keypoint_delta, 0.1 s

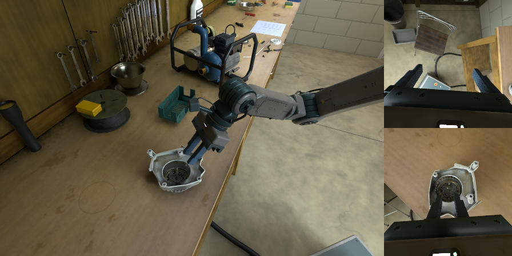R 0 475 400, -54 82 -19, -33 0 94, 26. L 441 249 -309, -43 90 -6, -72 -30 63, 110. Camera 574, 1 68 73, 100 -1 0

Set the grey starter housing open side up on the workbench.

R497504499498501501498500501 L500500500
